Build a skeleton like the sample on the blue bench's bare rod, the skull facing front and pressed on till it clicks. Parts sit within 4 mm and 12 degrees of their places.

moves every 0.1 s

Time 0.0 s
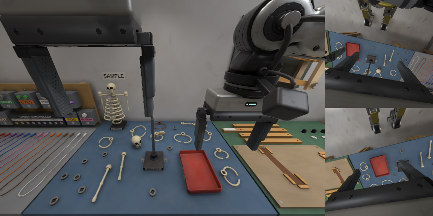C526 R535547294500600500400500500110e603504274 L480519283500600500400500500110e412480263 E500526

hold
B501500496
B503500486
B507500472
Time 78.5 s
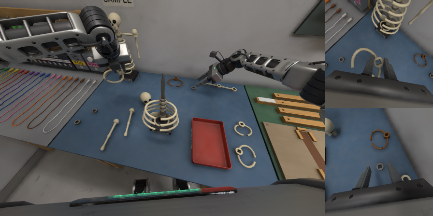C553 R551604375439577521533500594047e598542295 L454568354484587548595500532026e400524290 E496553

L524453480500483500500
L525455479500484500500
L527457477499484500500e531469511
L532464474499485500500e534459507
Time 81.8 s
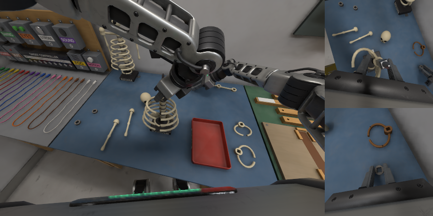C553 R547615377439577521532500595025e591548298 L499571318463586534568500574046e453496296 E496553

R500501500500500500490
R500501500500500500490
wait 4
R500491500 L507494494
R498479498 L514488488
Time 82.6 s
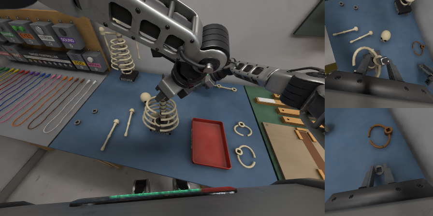C553 R547613376439577521532500595025e592548298 L501570316463587534568500574046e454495296 E496553

R493465491500499500500 L518482483
R485459481 L517476483
R479456474500498500500 L513464488
R476458470e521471488 L506452494
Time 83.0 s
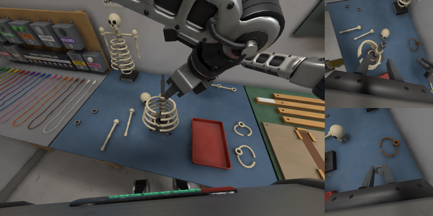C553 R541598370439577520531500595025e601538294 L507560311463586534568500574046e458490293 E496553

R475459469500498501500 L497447499499502499500
R474460468499497501500 L488449503499505499500e479473484
R474461468499497500500 L474461507498510499500e464474484
R475460469500497500500 L462474509498514498500
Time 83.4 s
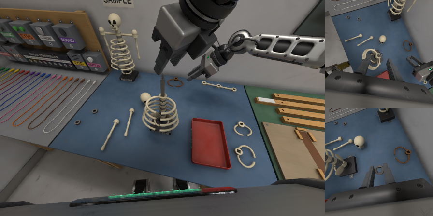C553 R529579355438577518528500596025e607527289 L499538312468588536575500566046e448480286 E496553

R474460469 L452488512497517497500
R474460469499498500500 L449497513497519498500
R475460469499498500500 L448501513496519498500
R475460469500497500500 L449500512496519499500
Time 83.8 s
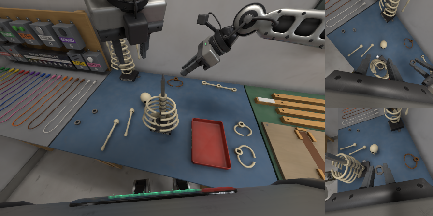C553 R519561341438577516525500597025e609519287 L478536317482591538590500543046e420483284 E496553

R474461469e496477499 L448501512496519499500
R474462468499498500500 L448501511496519499500
R473464467499498500500 L447501511496519499500
R472470466500498500500 L448500511496519500500e456525472
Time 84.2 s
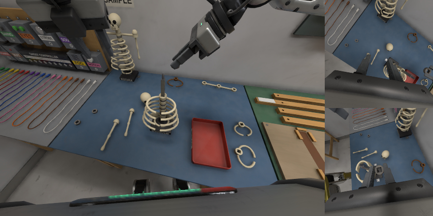C553 R507545327438577514522500597025e606510287 L455536322495593536599500516046e396494275 E496553

R474483468 L448500512496519500500e464523471
R479496473500499501500 L448500511496519500500
R486502483 L447501511496520501500
R492502491 L448502511496520501500
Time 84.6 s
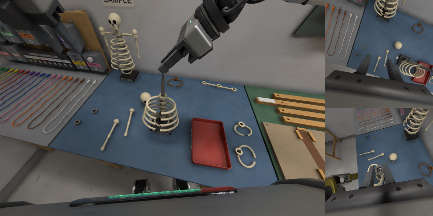C553 R499543317437576514521500598025e603505289 L433536327504595531599500487046e382504264 E496553

L451510510496518501500
R500501499 L456520509496516501500
L469535507498512502500
L482547504499507501500e492516490
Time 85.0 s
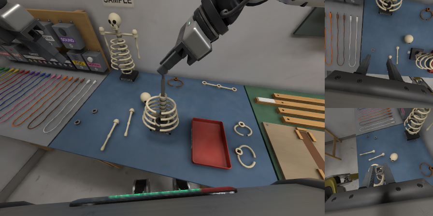C553 R499543317437576514521500598025e603505289 L417547330509597525595500467046e377512258 E496553

L492554501
L498556500
L500557500
L500557500
